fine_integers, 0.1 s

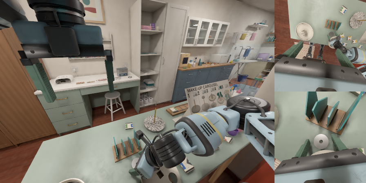R 422 -116 23, 41 33 -85, 63 -77 0, 72. L 432 9 389, 0 0 -100, 0 -100 0, 110. Base. Camera 214 -34 479, 83 -33 -44, -37 -93 0
42239,-11624,2344,-26907,-9640,-7703,7200,43191,913,38923,-31410,-15,16,11000,0,0,0

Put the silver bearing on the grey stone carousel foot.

42266,-11637,1572,-26908,-9635,-7729,7200,43161,901,39005,-31416,-13,2,11000,-11,-4,0
